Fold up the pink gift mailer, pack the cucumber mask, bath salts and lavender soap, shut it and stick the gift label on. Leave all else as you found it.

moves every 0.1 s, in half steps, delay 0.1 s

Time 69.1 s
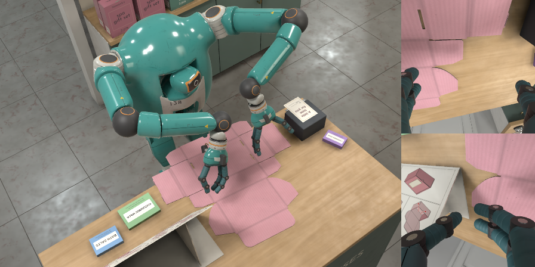C550 R484832465483581444578546542015t500483646i512516647m488515647e421770488 L540833513536589473587480546126t500574646i512426647m488427646e562759586

R506504509507480502500 L488504509508518500500t500489499i500511499m500511500
R513504517516458504500 L470508520519538501500i500511499m500512500
R516506523519446503500 L461508526523550500500t500490499i500510499m500511499
R516508523519442503500 L461508526523552500500t500493500i500512500m500511500
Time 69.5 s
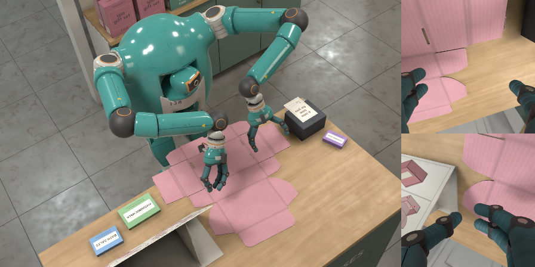C550 R486833468493585448566543561015t500483646i512516647m488515647e419769487 L536835516530592475593477527109t500564646i512437647m488438647e562759587

R518508522520442505500 L461510526523552502500t500494500i500513500m500512500
R518506522520444505500 L461510526523552502500t500494500i500513500m500513500e497494497
R518508522520442505500e478502495 L461510526523552502500t500494500i500512497m500512496
R518506522520442505500e483504496 L461510524523550502500t500493500i500512492m500512491
